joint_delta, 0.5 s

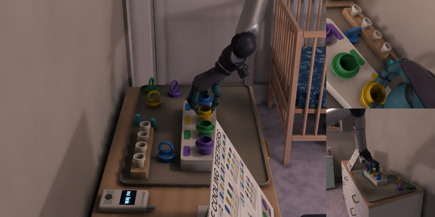R joints 37 72 46 108 36 -38 -82, 561 25 93, 4 -9 -99, 99 17 2, 35, tips 15 20 125, 24 70 125, 6 70 125, -10 42 56, -22 42 51. Torso joints 891. Base. Camera 665 1368 839, 2 -87 -48, -100 0 -4

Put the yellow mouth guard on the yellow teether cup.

R545516506486485580507485t503523495i499489498m500491497r500500500l501499500 B500500500
